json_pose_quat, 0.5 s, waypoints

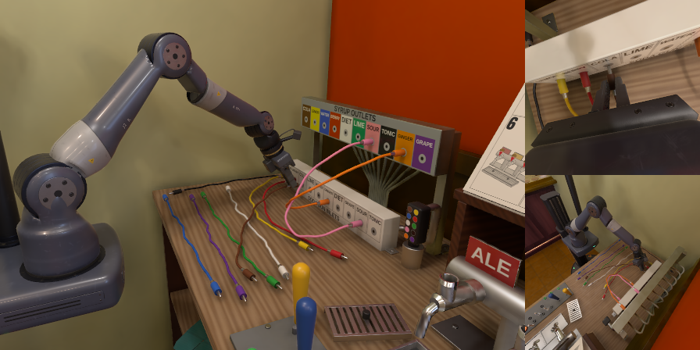R 698 163 933, 50 0 -87, -1 -100 -1, 13. Base. Camera 164 -813 1335, 38 86 -32, 91 -41 0
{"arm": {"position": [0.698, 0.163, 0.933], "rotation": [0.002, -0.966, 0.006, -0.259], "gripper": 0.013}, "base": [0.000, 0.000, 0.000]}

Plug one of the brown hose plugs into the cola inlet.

{"arm": {"position": [0.718, 0.163, 0.933], "rotation": [-0.001, -0.966, 0.001, -0.258], "gripper": 0.000}}
